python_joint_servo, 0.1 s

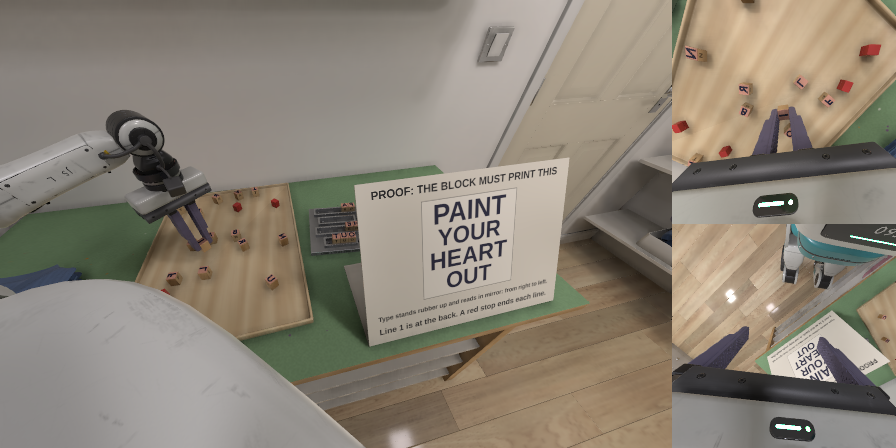R joints 155 31 -114 94 -36 101 -123, 343 -146 377, 0 0 -100, 0 100 0, 128. L joints 116 110 -107 116 -95 100 -84, 272 525 63, 1 1 -100, -100 1 -1, 19. Torso joints 290. Base. Head 34 43. Camera 139 46 465, 61 41 -68, 56 -83 0
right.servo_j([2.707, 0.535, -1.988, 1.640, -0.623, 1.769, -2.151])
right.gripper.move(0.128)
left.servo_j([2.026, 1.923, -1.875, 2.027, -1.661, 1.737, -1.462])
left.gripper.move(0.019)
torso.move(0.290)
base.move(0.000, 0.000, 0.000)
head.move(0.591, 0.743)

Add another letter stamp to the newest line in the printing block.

right.servo_j([2.706, 0.534, -1.988, 1.639, -0.624, 1.769, -2.152])
left.servo_j([2.031, 1.856, -1.841, 2.008, -1.616, 1.773, -1.382])
left.gripper.move(0.000)
head.move(0.588, 0.742)
